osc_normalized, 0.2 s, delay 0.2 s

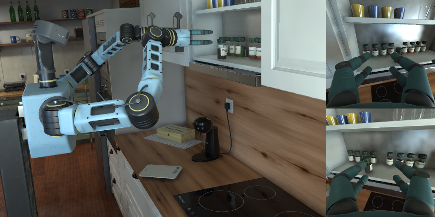R 639 -101 1630, 97 24 -5, 24 -97 0, 59, tips 19 -38 131, 19 38 131, -19 37 131, -19 -37 131. L 620 130 1642, 97 -22 -7, -22 -98 0, 42, tips 19 29 131, 19 -29 131, -19 -29 131, -19 29 131. Camera 73 -1415 1687, 28 93 -22, 95 -30 -6

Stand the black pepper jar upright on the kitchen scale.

[-0.087, -0.167, -0.037, -0.005, 0.030, -0.029, -0.07, 0.000, 0.000, 0.000, 0.000, 0.000, 0.000, 0.000, 0.000, 0.000, 0.000, 0.000, 0.000, 0.107, -0.177, 0.012, 0.001, 0.013, -0.033, 0.25, 0.000, 0.000, 0.000, 0.000, 0.000, 0.000, 0.000, 0.000, 0.000, 0.000, 0.000, 0.000]
